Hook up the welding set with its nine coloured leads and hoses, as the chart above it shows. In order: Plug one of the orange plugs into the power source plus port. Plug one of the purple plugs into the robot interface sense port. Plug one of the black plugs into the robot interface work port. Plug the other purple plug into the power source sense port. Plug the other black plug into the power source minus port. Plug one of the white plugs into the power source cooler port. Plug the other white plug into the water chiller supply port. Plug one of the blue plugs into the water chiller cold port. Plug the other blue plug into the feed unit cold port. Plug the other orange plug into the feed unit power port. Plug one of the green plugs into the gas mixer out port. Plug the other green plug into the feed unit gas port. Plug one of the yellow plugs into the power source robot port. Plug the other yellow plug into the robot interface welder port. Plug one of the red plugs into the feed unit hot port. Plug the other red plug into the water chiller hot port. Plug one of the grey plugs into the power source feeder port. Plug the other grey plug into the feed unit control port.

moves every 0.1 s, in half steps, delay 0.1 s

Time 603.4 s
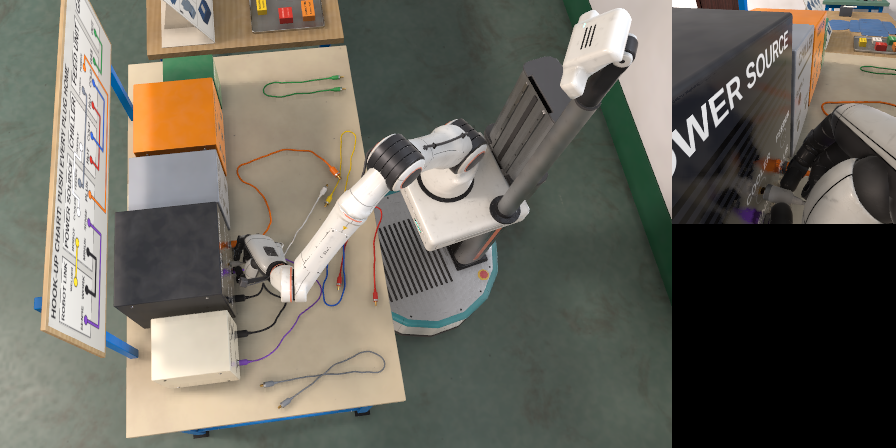C568 R439896381444583493487500599003t525548654i525583656m509562605r486557593l470555584e541776403

Ri501494498m500500495r499500496l501501496
Ri501493497m500500495r499500496l501501496
R502496502t501512495i502488494r500500496l500501497
Rt501514494i502486493m500500496r500501496l500501497
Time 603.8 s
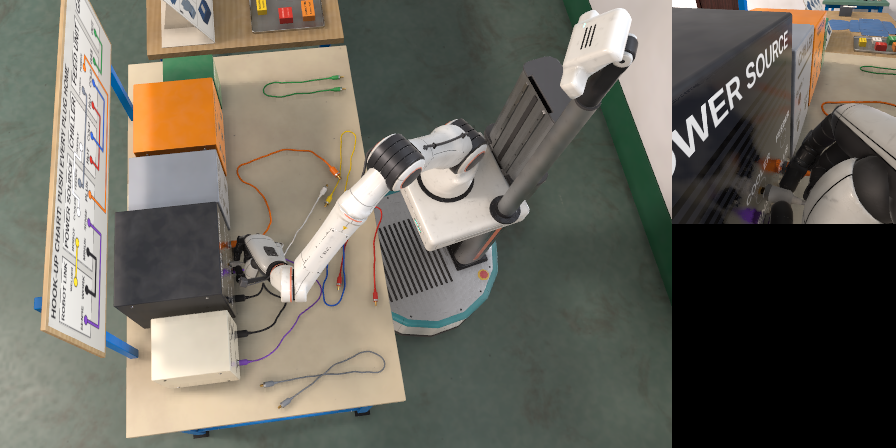C568 R439896381444583493487500599001t525550654i526582656m509561598r486557588l470557579e541776403

Rt502515493i503485492m500500496r500501496l500501497
Rm500500496r500501496l500501497
Rm500501496r500501497l500501497
Rr500501497
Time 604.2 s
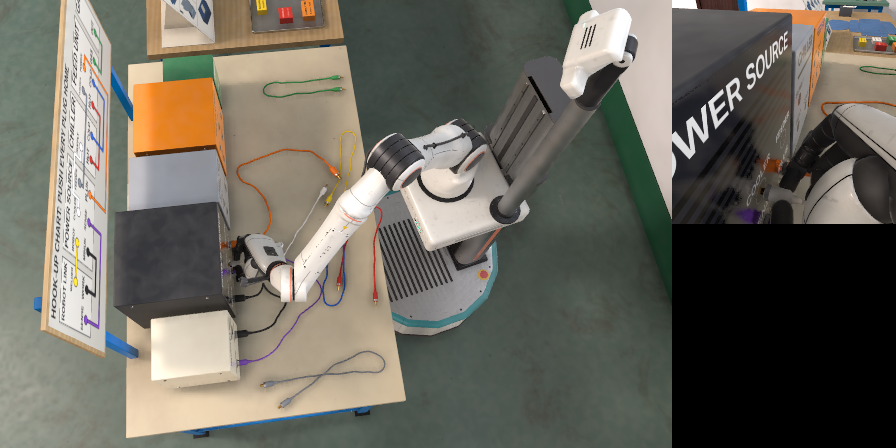C568 R439896382444583493487500599000t525550653i527581656m509561593r486558583l470558575e541776403

Rt501516493i502483491m500502498r499502498l500501498
R500496502501498496500t502518492i503482490
R500496502502498492500r499502499
R496494499i502481490m500501499
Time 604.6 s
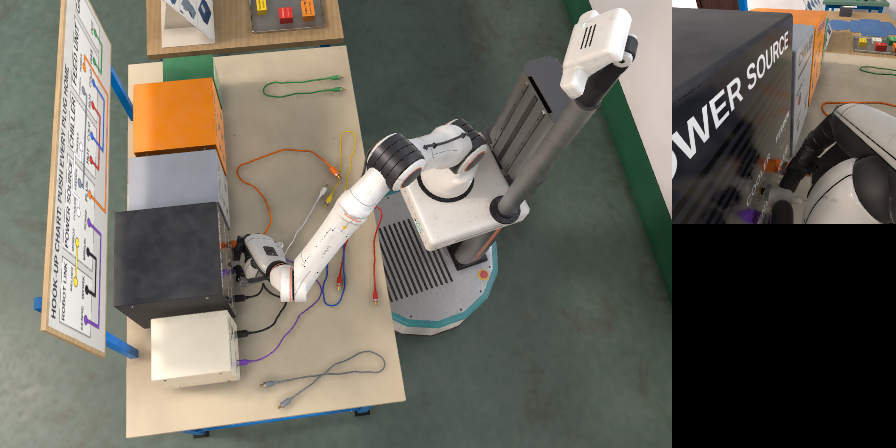C568 R439896382445583493487500599000t525551653i528581656m509563590r486560580l469559572e541776403

R490492490
R490494490500498500500i494481488
R493500496t506517492i503481489
R489500496
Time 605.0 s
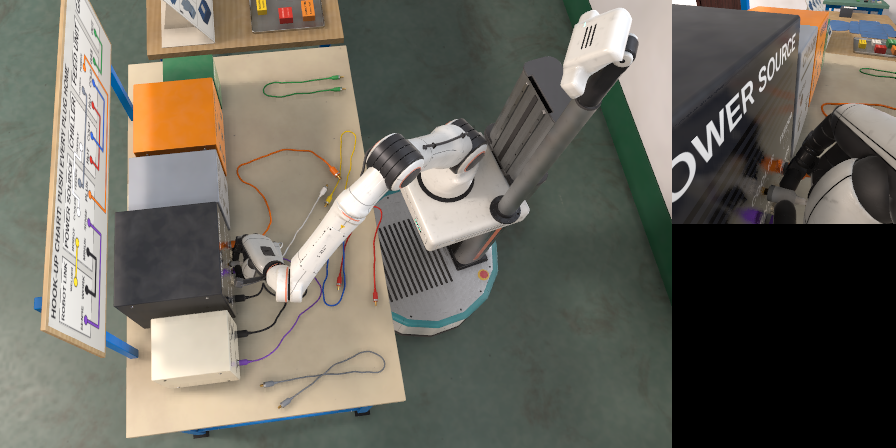C568 R439895381447585493487500599000t522552653i526582657m509564589r485560579l469559572e541776403

R485498493
R500500500500500500500t503516493
R502496498500498500500
hold
